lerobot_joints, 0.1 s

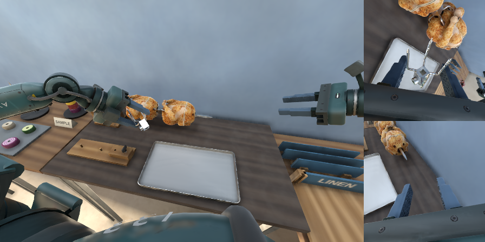R joints 50 42 -27 96 -84 71 -52, 548 -153 227, 34 81 -48, 94 -23 26, 45. L joints 93 97 -93 131 -78 47 64, 394 282 173, 49 -51 -70, 37 -60 70, 59. Torso joints 392. Base. Camera 108 29 477, 70 25 -67, 34 -94 0
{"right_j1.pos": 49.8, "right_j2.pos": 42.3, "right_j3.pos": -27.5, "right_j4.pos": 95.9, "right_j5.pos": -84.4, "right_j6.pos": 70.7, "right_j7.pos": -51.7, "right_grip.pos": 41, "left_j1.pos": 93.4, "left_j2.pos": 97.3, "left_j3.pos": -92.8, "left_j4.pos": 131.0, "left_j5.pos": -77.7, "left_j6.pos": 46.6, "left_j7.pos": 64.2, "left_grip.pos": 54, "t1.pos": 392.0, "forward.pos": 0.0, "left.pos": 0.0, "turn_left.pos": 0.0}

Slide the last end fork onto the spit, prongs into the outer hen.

{"right_j1.pos": 48.9, "right_j2.pos": 41.5, "right_j3.pos": -29.8, "right_j4.pos": 104.3, "right_j5.pos": -90.5, "right_j6.pos": 66.8, "right_j7.pos": -51.8, "right_grip.pos": 41, "left_j1.pos": 93.2, "left_j2.pos": 92.8, "left_j3.pos": -91.5, "left_j4.pos": 130.3, "left_j5.pos": -78.4, "left_j6.pos": 47.5, "left_j7.pos": 76.9, "left_grip.pos": 43, "t1.pos": 392.0, "forward.pos": 0.0, "left.pos": 0.0, "turn_left.pos": 0.0}
